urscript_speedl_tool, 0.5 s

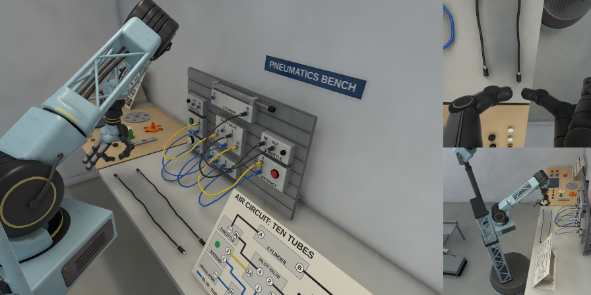R -431 670 1052, -4 100 -3, -78 -5 -62, 15, tips 0 -20 158, 30 125 157, 0 18 160, -30 122 159. Base. Camera 769, 3 49 87, 100 -5 0

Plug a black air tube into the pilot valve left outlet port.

speedl(in_tool([-0.020, 0.022, 0.018, 0.01, 0.03, -0.14]), a=5)
rq_move(230)
set_thumb([0.000, 0.000, 0.000])
set_index([0.000, 0.000, 0.000])
set_middle([0.000, 0.000, 0.000])
set_ring([0.000, 0.000, 0.000])
set_base([0.000, 0.000, 0.000])
